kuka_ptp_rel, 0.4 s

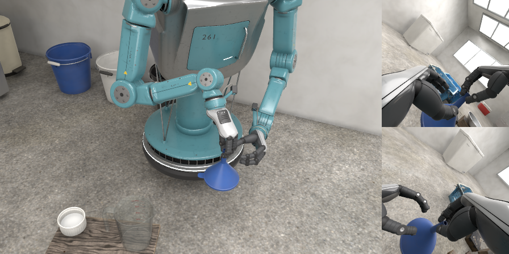R joints 30 20 -46 127 -13 -90 48, 480 -95 516, 0 0 -100, 100 0 0, 6, tips 16 35 124, 22 55 125, 5 55 125. L joints 20 16 -48 80 14 26 83, 470 -43 486, 17 -99 0, -99 -17 0, 43, tips 15 -18 124, 21 -76 125, 4 -76 125. Torso joints 22. Camera 1203 -507 1201, -75 31 -59, 37 93 2

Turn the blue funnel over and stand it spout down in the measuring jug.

R: PTP_REL {A1 0.13, A2 -0.65, A3 -0.40, A4 -0.23, A5 -0.50, A6 -0.33, A7 0.00}
R: GRIP(0.0)
L: PTP_REL {A1 -0.06, A2 -0.41, A3 0.08, A4 0.15, A5 0.01, A6 -0.88, A7 -0.26}
L: GRIP(41.8)
L: SET_thumb({thumb_x -0.3, thumb_y -2.1, thumb_z 0.1})
L: SET_index({index_x 0.0, index_y 2.3, index_z -0.1})
L: SET_middle({middle_x 0.0, middle_y 1.6, middle_z 0.6})
